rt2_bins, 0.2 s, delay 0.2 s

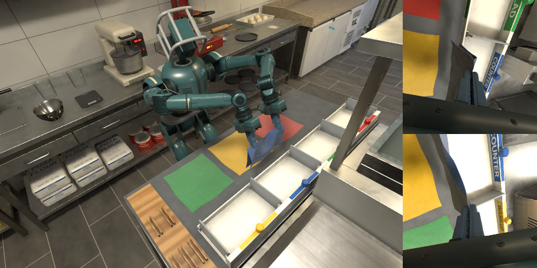R 615 -82 202, 45 -1 -89, 89 1 45, 2. L 613 87 202, 43 0 -90, 90 0 43, 2. Base. Camera 1043 -642 876, -62 43 -65, 63 77 -9

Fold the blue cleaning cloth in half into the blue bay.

0 145 128 127 127 112 128 247 144 128 128 128 113 128 246 128 128 128
